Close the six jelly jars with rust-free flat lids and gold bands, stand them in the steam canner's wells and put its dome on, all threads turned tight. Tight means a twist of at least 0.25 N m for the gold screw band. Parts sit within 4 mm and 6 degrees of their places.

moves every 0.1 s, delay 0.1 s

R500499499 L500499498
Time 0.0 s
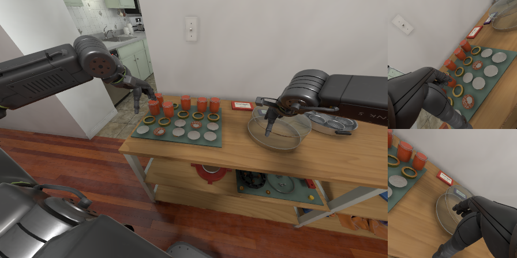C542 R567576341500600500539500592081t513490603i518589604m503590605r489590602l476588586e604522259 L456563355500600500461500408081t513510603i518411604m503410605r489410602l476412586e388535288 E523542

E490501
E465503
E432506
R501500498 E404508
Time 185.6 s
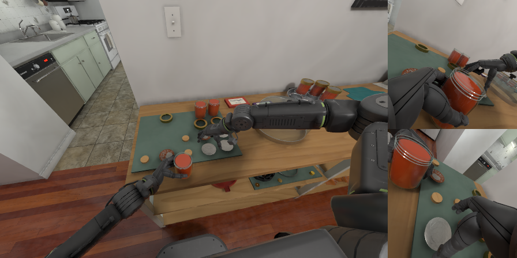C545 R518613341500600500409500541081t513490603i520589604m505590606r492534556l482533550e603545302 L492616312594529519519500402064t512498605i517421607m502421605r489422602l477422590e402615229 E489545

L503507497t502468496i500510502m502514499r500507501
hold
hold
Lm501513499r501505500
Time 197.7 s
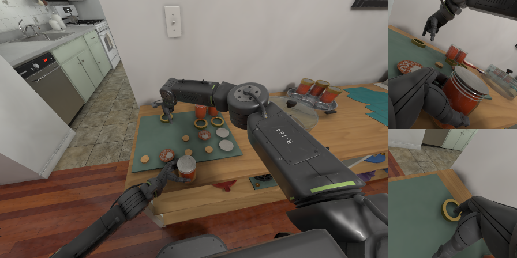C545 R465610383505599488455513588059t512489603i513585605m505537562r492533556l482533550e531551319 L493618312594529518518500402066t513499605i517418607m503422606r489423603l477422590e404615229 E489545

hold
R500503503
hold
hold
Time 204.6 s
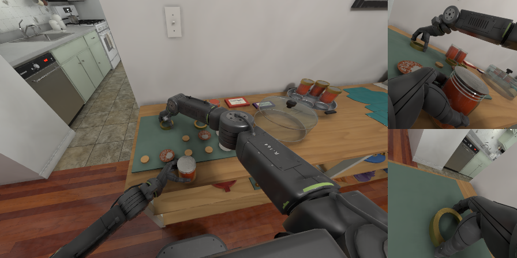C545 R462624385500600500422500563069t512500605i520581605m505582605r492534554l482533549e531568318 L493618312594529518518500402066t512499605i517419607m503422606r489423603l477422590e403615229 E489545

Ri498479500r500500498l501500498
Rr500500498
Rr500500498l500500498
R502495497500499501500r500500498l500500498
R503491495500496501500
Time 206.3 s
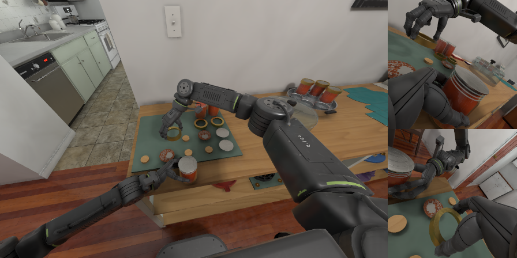C545 R480604344499600502437501423068t513500605i520580605m505580605r492535547l482535543e554556322 L494618312595529489489500401066t513499605i518419607m504422606r489423603l477422590e391599247 E489545

R519485453499446499500e473421492 L499499503500525500500e507497518
R522486452499446499500e461413481 L500498504500528499500t500466496i500509501e513505518
R524488451499447499500e457418473 L501496503501528497500e516510517
R527491450499448499500t501535496r500501499e463432470 L502496502500524497500e515507518
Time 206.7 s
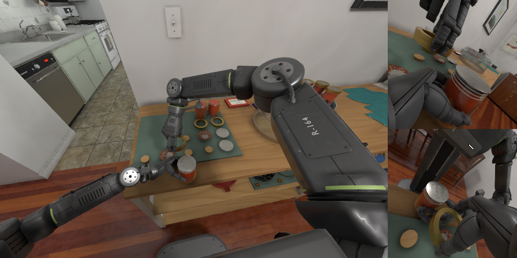C545 R485600329499600501489501401068t513500605i520580605m505580605r492535547l482535543e544528317 L493619312589530466464499407066t514499605i518419607m504422605r489423603l477422591e394598254 E489545

R526494452499454499500e478456477 L502497501500517499500e511502515
R523498456499462499500e492477488 L501498500500511500500e508500512
R516502467499473499500e500494497 L501499499500506500500e504499508
R509504479499483499500e502503502 Le502499504
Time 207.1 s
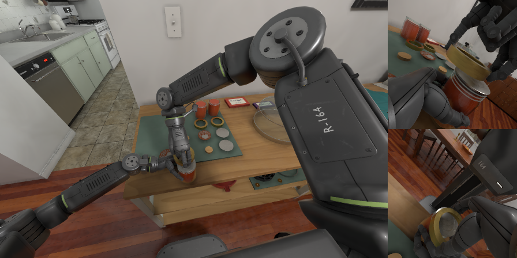C545 R493599314499600501535501406068t512500605i520580605m505580605r492536547l482535542e540516311 L493618312583529452450500414066t513499605i518419607m504422605r489423603l477422591e396598258 E489545

R504503489e501505503 Le501499502
Re500504502 Lt499466496e501499501
R501500498500499500500 Le491477514
Le488460526
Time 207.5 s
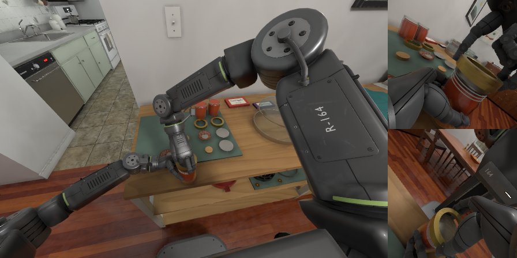C545 R494600312500600500542500409068t512500605i520580605m505580605r492536547l482535542e540517312 L494618312582529451449500414066t512499605i518419607m504422605r489423603l477422591e396596259 E489545

Le488452530
Le494457527
Le497469519
Le500484510
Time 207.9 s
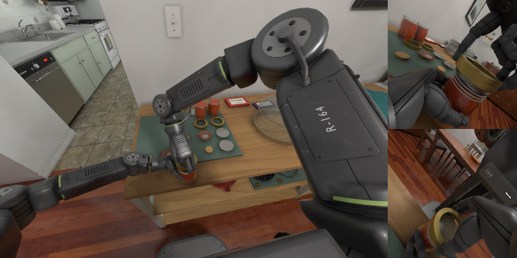C545 R494600312500600500542500409068t512500605i520580605m505580605r492536547l482535542e540517312 L493618312582529451449500414066t512499605i518419607m504422605r489423603l477422591e392582268 E489545

Le500494504
Le500499501
L500499500e501500501
Le501500502
hold
L500499499
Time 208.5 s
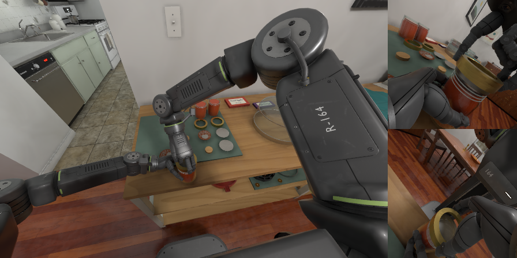C545 R494600312500600500542500409068t512500605i520580605m505580605r492536547l482535542e540517312 L493618312582529451449499414066t512499605i518419607m504422605r489423603l477422591e392580269 E489545

R501500499
R501503499t503535497 Lt500466496r502505500
R502505499e502508505
R501506499e503511506
R501507499e503511506
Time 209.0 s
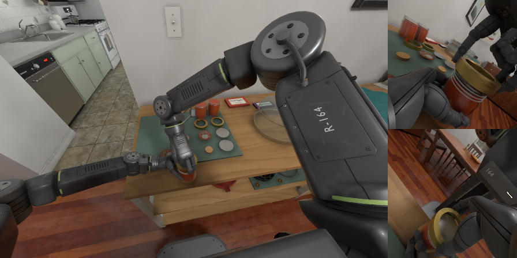C545 R494602312500600500542500409068t512499605i520580605m505580605r492536547l482535542e541519313 L493618312582529451449500414066t512499605i518419607m504422605r490423603l477422591e392580269 E489545

R501507499e503511506
R501507499e503511506
R501506499e502510505
Re501507503
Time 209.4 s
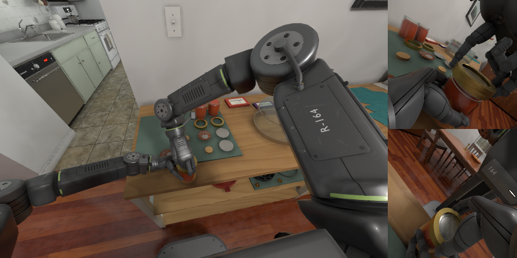C545 R494604312500600500542500409068t512499605i520580605m505580605r492536547l482535542e542522314 L493618312582529451449499414066t512499605i518419607m503422605r490423603l477422591e392580269 E489545

R501499499
hold
hold
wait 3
Re496496498
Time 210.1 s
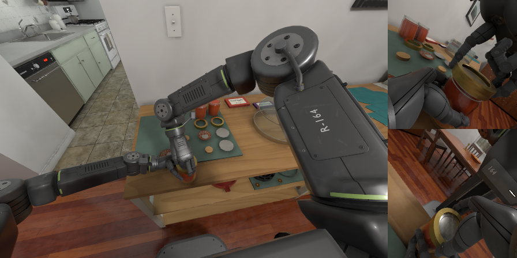C545 R494604311500600500542500409068t512499605i520580605m505580605r492536547l482535542e542522315 L493618312582529451449499414066t512499605i517419607m503422605r490423603l477422591e392580269 E489545

Re489488493
Re481482488
Re477479484
R501500500500506500500 L500499499500499500500
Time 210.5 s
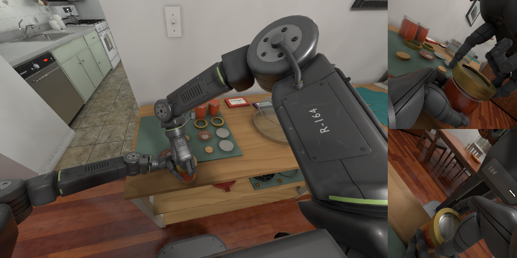C545 R494604311500600500542500409068t512499605i520580605m505580605r492536547l482535542e537517311 L493618312582529451449499414066t512499605i518419607m504422605r490423603l477422591e392580269 E489545

R501500500500514500500e507500502 L500499499500497500500
R502500500500528500500e530512512 L500499499500495500500
R502501499501542500500e549520517 L500499499500492500500
R502501499500555500500e566527516 L501499498501490500500e494510486
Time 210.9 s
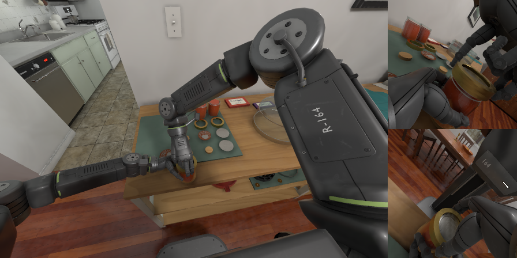C545 R494604312500600500515500401068t511499605i520580605m505580605r492536547l482535542e544518313 L493618312585529455454499411066t512499605i518419607m504422606r490423603l477422591e392581268 E489545

R502501499500564500500e576532512 L500499498501488500500
R503501499500569501500e580533504 L500499497500488500500t501466496m499512499r500505501e494514482
R503501499500571501500e576530496 L501499498500487500500
R502501499500571501500t505535497e565521489 L501499498500487500500
